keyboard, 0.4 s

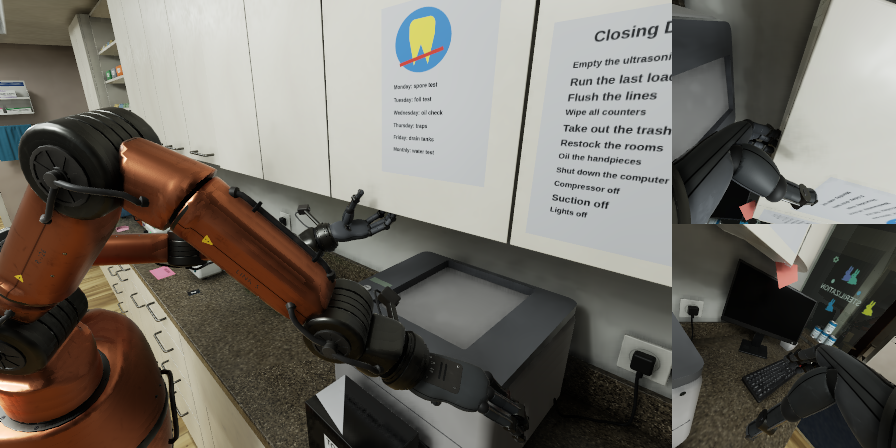R 158 372 349, 38 89 26, 84 -21 -50, 81, tips 13 -10 103, 18 89 104, 3 90 105, -11 90 102. L 74 204 723, 55 -81 -22, -81 -46 -36, 71, tips 13 2 104, 18 -82 105, 3 -81 105, -10 -81 102. Camera 717, -1 33 94, 100 4 0

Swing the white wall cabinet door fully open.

R> d8 r6 s14 i2 e3 j1 L> a19 r1 s14 k4 e3 l1 x12
